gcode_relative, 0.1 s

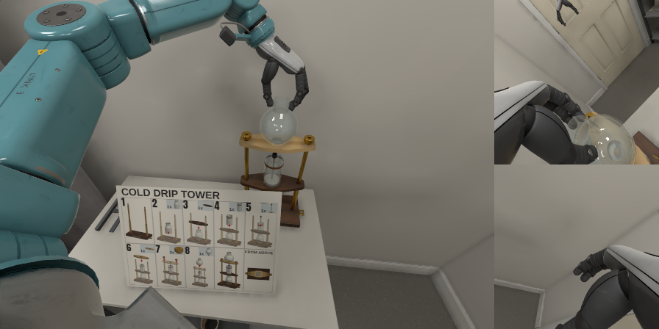R 611 -490 397, 0 0 -100, 100 -1 0, 86, tips 15 -4 124, 24 97 126, 6 97 125. L 572 228 436, 0 0 -100, -36 93 0, 36, tips 16 -21 124, 24 -72 125, 6 -72 125. Base. Head 33 42. Camera 138 46 652, 62 40 -67, 54 -84 0

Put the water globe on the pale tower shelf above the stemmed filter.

T1 G91 G1 X0.0 Y0.0 Z0.0 A0.0 B0.0 C0.0 S86.2
T2 G91 G1 X-0.3 Y-0.2 Z-3.3 A0.0 B0.0 C0.0 S21.3
